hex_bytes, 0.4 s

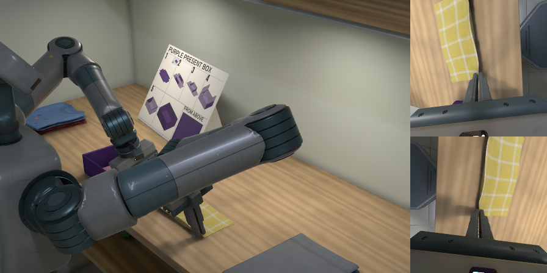R -46 933 1485, 18 95 25, 76 -29 58, 4. L -180 933 1661, 29 95 11, -76 29 -58, 5. Base. Camera 1754, -1 41 91, 100 3 0

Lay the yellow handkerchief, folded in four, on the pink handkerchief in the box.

7FD78F7D3A5680B841CCD8088737D65B67F67CECBF800800800
